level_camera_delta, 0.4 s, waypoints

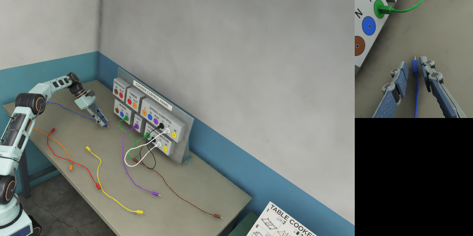R -216 1040 1340, 69 70 -17, -23 -1 -97, 26. Base. Camera 1072, 12 57 81, 98 -20 0

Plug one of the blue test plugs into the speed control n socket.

R500505500500500500500
